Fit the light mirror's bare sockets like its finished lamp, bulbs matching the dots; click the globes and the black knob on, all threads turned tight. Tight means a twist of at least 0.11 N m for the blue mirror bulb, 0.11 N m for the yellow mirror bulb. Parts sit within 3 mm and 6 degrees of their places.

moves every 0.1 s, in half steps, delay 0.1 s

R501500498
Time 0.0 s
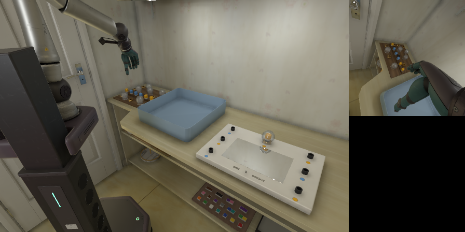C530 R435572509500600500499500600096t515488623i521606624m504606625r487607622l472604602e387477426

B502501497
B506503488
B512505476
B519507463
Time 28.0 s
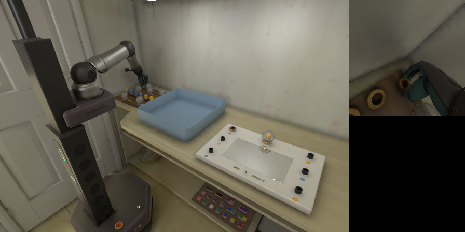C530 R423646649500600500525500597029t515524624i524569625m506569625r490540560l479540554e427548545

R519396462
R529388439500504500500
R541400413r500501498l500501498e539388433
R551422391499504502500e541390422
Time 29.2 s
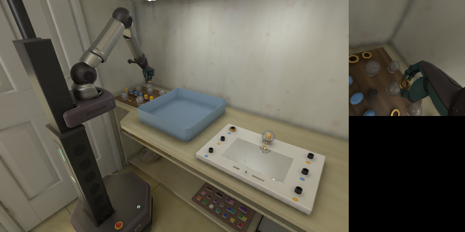C530 R445621606500600501530499595029t515524624i524568626m506568625r490543556l478542551e435506516

R542502402e432456499
R540500408500504500500
R548498396500504500500
R558496383
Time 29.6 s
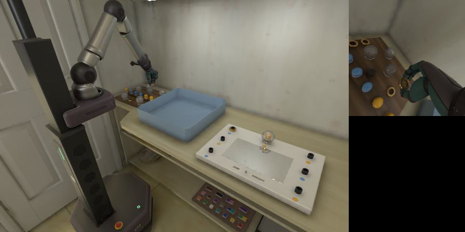C530 R452622589500600500532500595029t515524624i524568626m506568625r490543556l478542551e426499514

R564498371500504500500
R565500365500504500500
R565500362500504500500
R565500362500504500500
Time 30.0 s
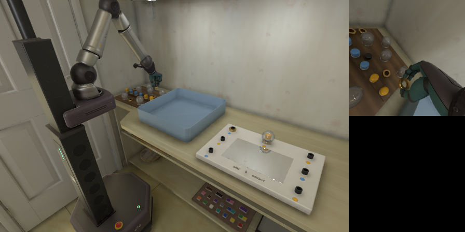C530 R462621570500600500534500594029t515524624i524568626m506568625r490543556l478542551e424495509

R565498362500504500500t503517496i498490497m501493498e526490457
R565500362500504500500
R565500362500504500500
R565500362500504500500
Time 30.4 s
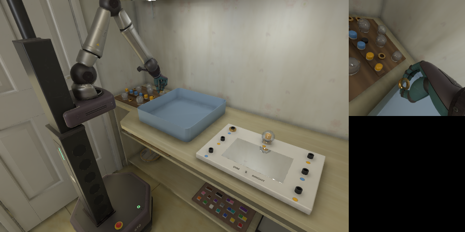C530 R472621548500600501536499593029t515524624i524568625m506569625r490543556l478542551e428493502

R564500364499504502500
R564500364499506502500
R564498364
R564498364500504500500
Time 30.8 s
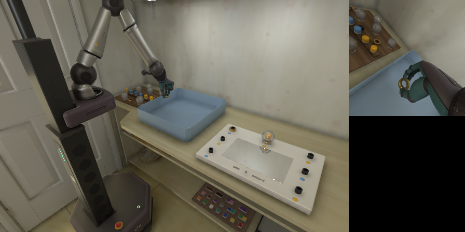C530 R484622524500600501539500592029t516524624i524568625m506568625r490543556l478542551e436493493

R565500362498504499500
R565500362498504499500
R565500362498504499500
R564498364500504500500
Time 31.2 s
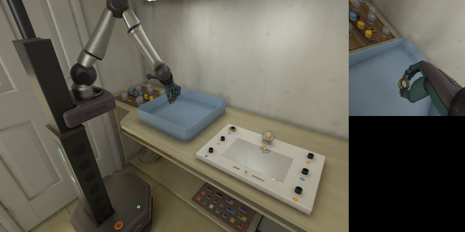C530 R493622505500600500540500591029t516524624i524568625m506568625r490543556l478542551e441495489

R564498364500504500500
R564500364500504500500
R564500364500504500500
R564500364500504500500
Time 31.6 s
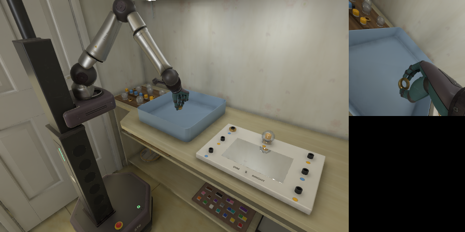C530 R504621484500600500542500591029t516524624i524568625m506568625r490543556l478542551e449500481

R562498363500506500500
R562498363
R564498364498504499500
R564500364498504499500e543556426
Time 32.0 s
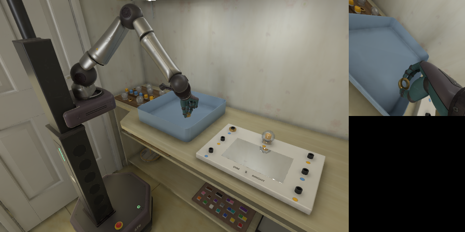C530 R515622462500600500545500589029t516524624i524568625m506568625r490543556l478542551e457507473

R564502364
R561504365500504500500
R560512366500504500500
R560524371500506500500
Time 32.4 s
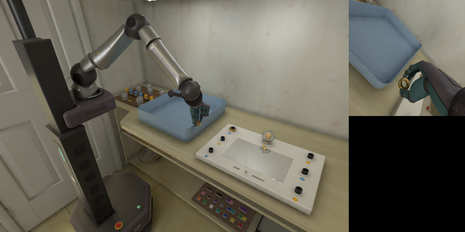C530 R525622440500600500546500589029t516524624i524568625m506568625r490543556l478542551e464517461

R555544380
R548560396499504497500
R531568428
R518562460499502497500
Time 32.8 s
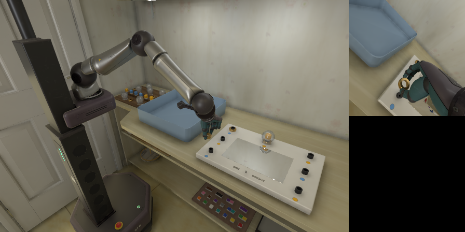C530 R535628421499600500549500587029t516524624i524568625m506568625r490543556l478542551e470532447

R507544483
hold
hold
hold
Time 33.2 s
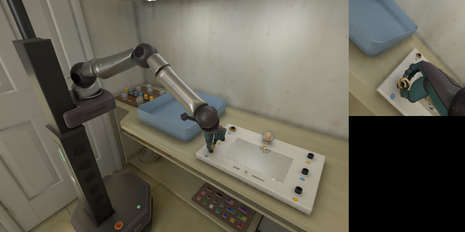C530 R537636415500600500549500587029t516524624i524568625m506568625r490543556l478542551e472541442

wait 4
R496498503
hold
hold
hold
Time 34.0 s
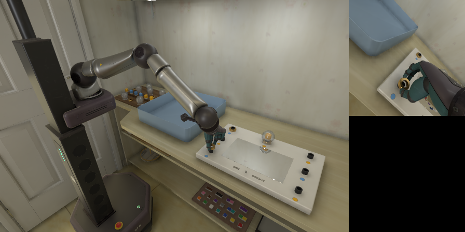C530 R537637416500600500549500587029t516524624i524568625m506568625r490543556l478542551e472541442

hold
R500500500
R500502500502500501500
R500506500
R498510499
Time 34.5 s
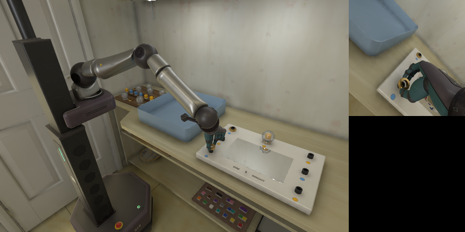C530 R537637416500600500549500587029t516524624i524568625m506568625r490543556l478542551e472541442

R497514501500500500500
R497514501
hold
hold
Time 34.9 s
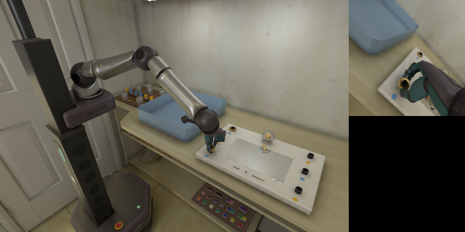C530 R537639416500600500549500587029t516524624i524568625m506568625r490543556l478542551e472543442

hold
hold
R497510501
R497520501
R497520501
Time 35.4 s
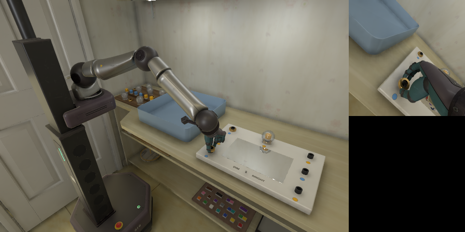C530 R537641416500600500549500587029t516524624i524568625m506568625r490543556l478542551e472544442

hold
hold
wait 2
Rt501509498i499495499m500496499
Rt501500500i500499500m500499500
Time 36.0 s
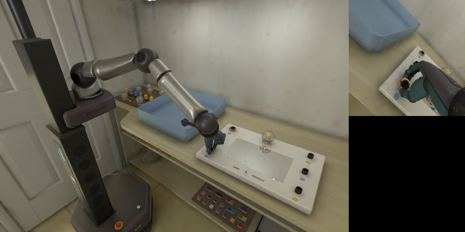C530 R537643416500600500549500587029t516524624i524568625m506568625r490543556l478542551e472545441

R498496499t500498500i500502500m500502500
R498492499t500496500i500504500m500504500
R497472501t500493500i500509500m500508500r500499502l500499501
R495448504t500494500i500507500m500507500r500496503l501497503
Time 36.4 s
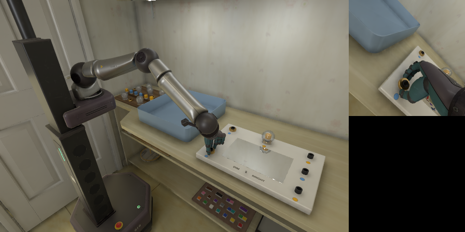C530 R537642416500600500549500587035t515521624i524570625m506571625r490543556l478542551e472545441

R486418522500494500500t500497500r500499505l500499504e487432523
R470402543500490500500r500499504l501499503e480408539
R451404571500486500500r499501505l500501504e474392559
R434422594500484500500e468390574
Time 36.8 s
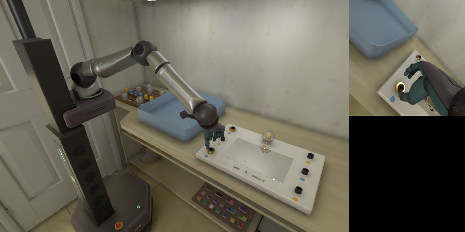C530 R535630419500600500547500589047t515516624i524577625m507578625r490541561l478540555e470532447

R425444612500482500500r500500503l500500503e465398579
R417464621500482500500
R415480625502482501500r500500502
R414490626502484501500r500499501
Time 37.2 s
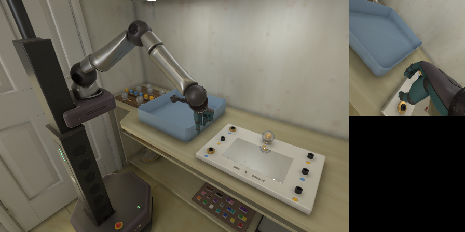C530 R525622434501600500539500592047t515516624i524577625m507578625r490541565l478540558e466519457

R414496626501484503500r500499501l501499501
R413498628499482502500
R413498628500482500500
R414498626500482500500e448448553
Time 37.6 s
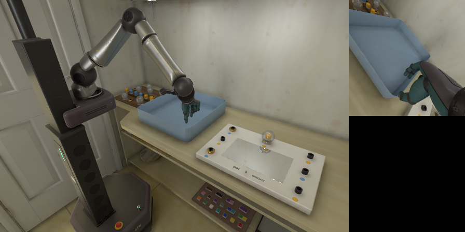C530 R512621455500600500531500595047t515516624i524577625m507578625r490540566l479539560e459509469

R413498625500482500500
R413498625500482500500
R413498625502484501500
R414498626502484501500
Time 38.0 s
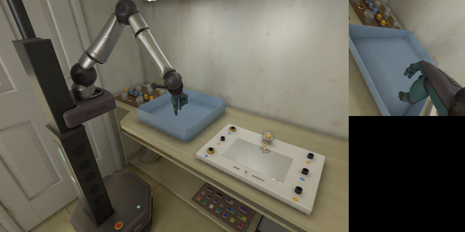C530 R497621478501600500520500598047t515516624i524577625m507578625r490540566l479539560e448499479

R414498626502484501500
R415498625500482500500
R413498624500482500500
R413498624500482500500
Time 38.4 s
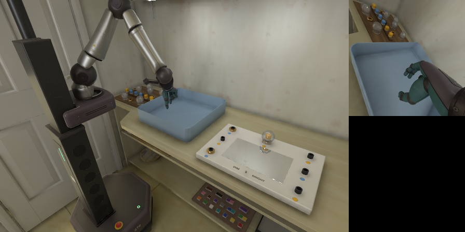C530 R486621496500600500512500599047t515516624i524577625m507578625r490540566l479539560e442495485

R413498625500484500500
R413498624500484500500
R413498624500484500500
R415498625502482501500
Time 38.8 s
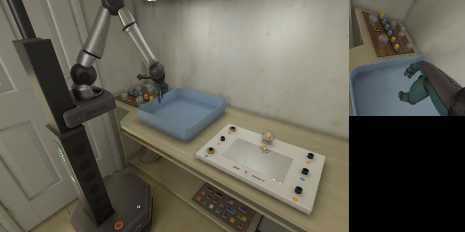C530 R471620518500600500502500600047t515516624i524577625m507578625r490540566l479539560e432491493

R415498625502482501500
R415498625502482501500e466496532
R413498624500484500500e468498533
R413498624500484500500
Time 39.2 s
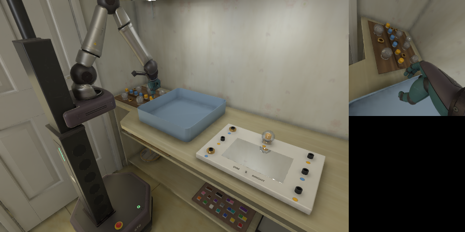C530 R457621538500600500492500600047t515516624i524577625m507578625r490540566l479539560e426490498

R415498625500484500500
R415498625502482501500
R415498625503482499500
R415498625503482499500
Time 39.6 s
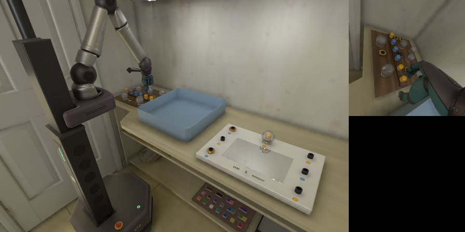C530 R444621559500600499483500598047t515516624i524577625m507578625r490540566l479539560e422491506

R415496625501484498500
R415496625500484500500
R415496625500484500500
R415498625502484501500
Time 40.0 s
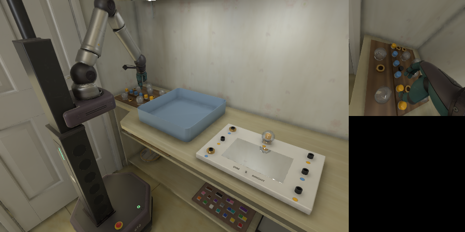C530 R431620579500600499473501596047t515516624i524577625m507578625r490540566l479539560e416495515

R415498625502482501500
R416498623503482499500
R416502623503482499500
R416508623503484499500
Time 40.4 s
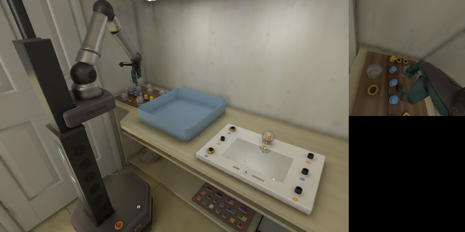C530 R418620599500600500464500593047t515516624i524577625m507578625r490540566l479539560e409501525

R417520621500484500500
R420536616500484500500e458580575
R429562600500484500500
R444582581502484501500
